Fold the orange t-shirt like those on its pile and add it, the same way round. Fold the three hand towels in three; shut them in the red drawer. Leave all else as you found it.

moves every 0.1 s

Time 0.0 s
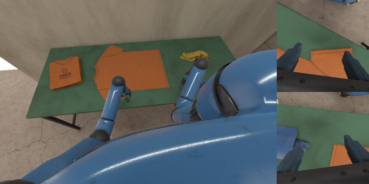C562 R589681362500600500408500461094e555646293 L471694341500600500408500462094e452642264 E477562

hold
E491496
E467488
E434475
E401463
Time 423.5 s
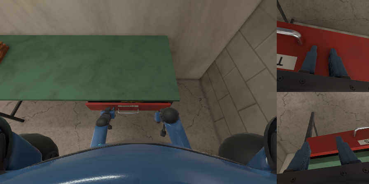C560 R535678307500597525400500501059e563646223 L445711337501573569400501501030e445646220 E500560

L500500514506500500500
L500500512506500500500
L500500511504500500500
L500500510502500500500
L500500509502500500500
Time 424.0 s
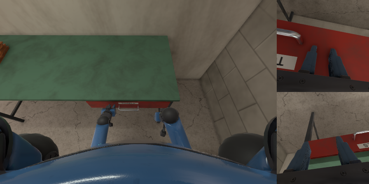C560 R535678307500597525400500501059e563646223 L446712343501567574400501501030e445647224 E500560

L500500508
L500500507502500500500
L500500506
L500500505502500500500
L500500504
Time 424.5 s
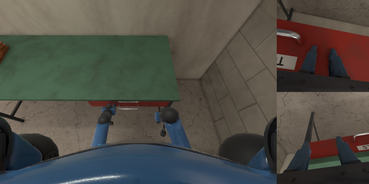C560 R535678307500597525400500501059e563646223 L446712346501565576400501501030e445648226 E500560

L500500503
hold
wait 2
L500500502
L500500503
L500500504
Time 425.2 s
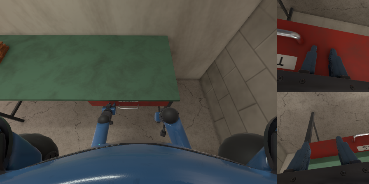C560 R535678307500597525400500501059e563646223 L446712347501564576400501501030e445648227 E500560

L500500504
L500500505
hold
L500500506
hold
hold
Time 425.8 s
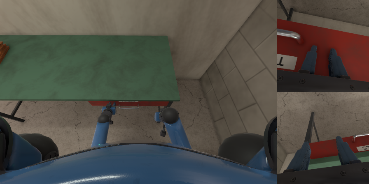C560 R535678308500597525400500501059e563646223 L446712348501565576400501501030e445648228 E500560

L500499497499500500500
L500497489498500500500
L500496480496500500500
L500493476496500500507
L499490474493500500500
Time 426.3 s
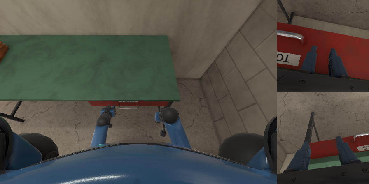C560 R535678307500597525400500501059e563646222 L446709339501569572400501501030e445646221 E500560

L499487474490500500514
L500484473489500501500
L500482473489500501508
L500480474488500500500
L500479474488500499507
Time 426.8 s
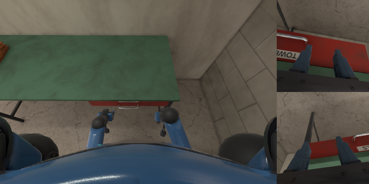C560 R535678307500597525400500501059e563646222 L445699324501583556400500501056e444643212 E500560

L500479476488500500500
L500480478487500500506
L500479480487500500500
L500478481487500500507
L500477482487500500500
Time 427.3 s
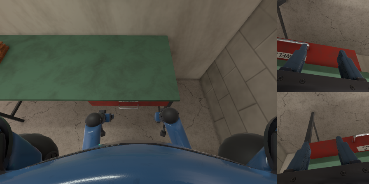C560 R535678307500597525400500501059e563646222 L445687313501593536400500501070e445643212 E500560

L500478485488500500500
L500486491493500500500
hold
hold
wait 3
L500499500
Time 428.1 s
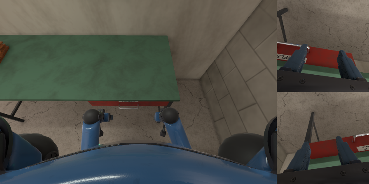C560 R535678307500597525400500501059e563646223 L445682310501596528400500501070e445644215 E500560

hold
hold
hold
hold
hold
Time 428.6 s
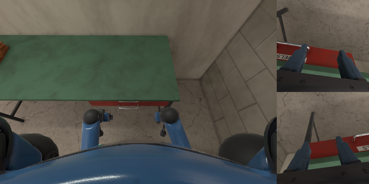C560 R535678307500597525400500501059e563646223 L445682310501596528400500501070e445644215 E500560

hold
hold
hold
hold
hold
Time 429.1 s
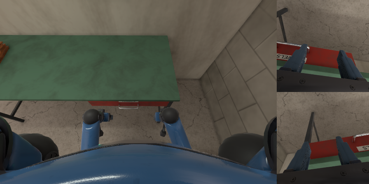C560 R535678307500597525400500501059e563646223 L445682310501596528400500501070e445644215 E500560

done
